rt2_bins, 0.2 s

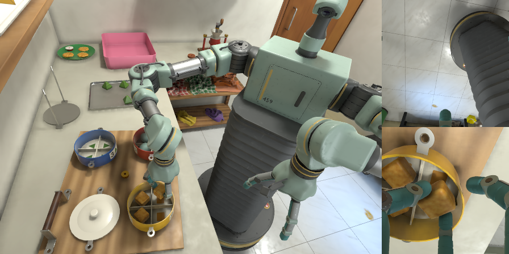R 511 -199 91, 0 -1 -100, -45 89 0, 45, tips 0 -27 147, 31 18 146, -25 15 148. L 438 114 238, 0 0 -100, 0 -100 0, 142, tips 0 82 147, 71 -41 147, -71 -41 147. Base. Camera 808 30 732, -64 -34 -69, -55 83 10

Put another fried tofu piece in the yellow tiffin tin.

0 128 128 111 128 128 128 179 128 128 128 128 128 128 128 128 128 128 128 128 128 128 128 0 128 128 128 128 128 128 128 128 128 128 128 128
